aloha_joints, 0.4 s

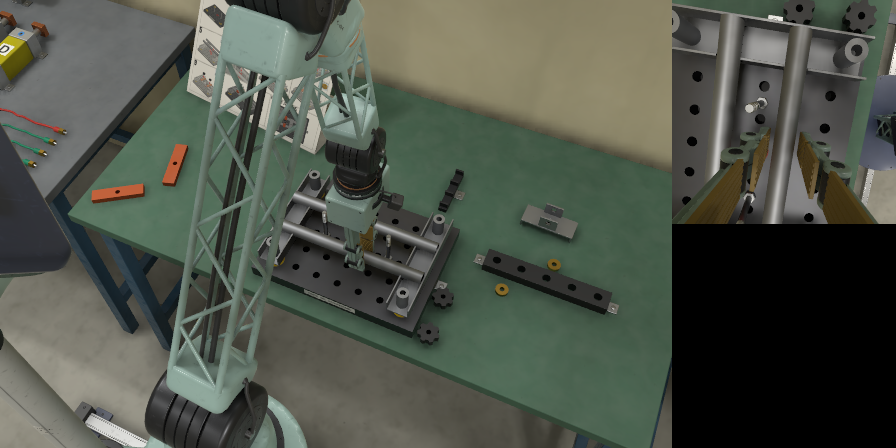R joints 21 28 139 -5 13 -88, 486 -186 88, 0 -2 -100, -95 32 -1, 38. Torso joints 92. Base. Camera -335 -282 1368, 57 10 -82, 12 -99 -4
[0.375, 0.483, 2.434, -0.080, 0.219, -1.543, 0.22, 0.092, 0.000, 0.000, 0.000]

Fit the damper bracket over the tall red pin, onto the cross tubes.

[0.375, 0.453, 2.426, -0.070, 0.257, -1.555, 0.22, 0.092, 0.000, 0.000, 0.000]
